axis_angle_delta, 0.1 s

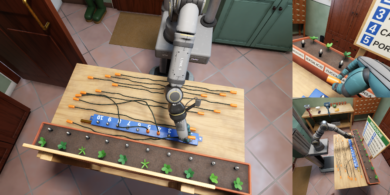R 602 125 122, 2 44 -90, 100 3 3, 2, tips 13 28 104, 13 50 105, 6 37 54. Base. Camera 795 17 892, -40 -12 -91, -20 98 -4

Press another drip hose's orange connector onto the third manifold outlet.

position: -0.1 -1.1 1.7; rotation: -0.97 -0.16 0.16 12.3; gripper: 0.0; thumb: 0.2 1.6 -0.5; index: 0.3 -1.5 -0.5; middle: 0.0 0.1 -0.2
base: 0.0 0.0 0.0
